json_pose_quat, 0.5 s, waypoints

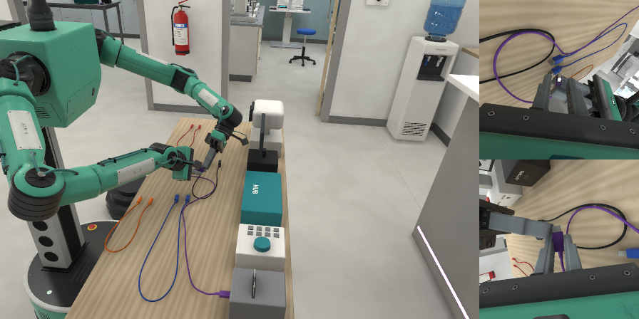R 574 -103 908, 40 66 -64, 0 -70 -72, 15. L 600 -86 920, -34 -66 -67, -1 -71 71, 23. Base. Camera 775 -1108 1573, -5 85 -52, 100 8 4
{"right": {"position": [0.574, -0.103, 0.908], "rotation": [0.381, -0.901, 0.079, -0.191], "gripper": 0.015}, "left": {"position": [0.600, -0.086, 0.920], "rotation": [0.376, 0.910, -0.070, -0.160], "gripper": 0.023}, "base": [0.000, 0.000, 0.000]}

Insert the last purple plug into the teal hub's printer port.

{"right": {"position": [0.622, -0.149, 0.903], "rotation": [0.246, -0.947, 0.053, -0.201], "gripper": 0.000}, "left": {"position": [0.622, -0.025, 0.944], "rotation": [0.316, 0.935, 0.114, -0.112]}}
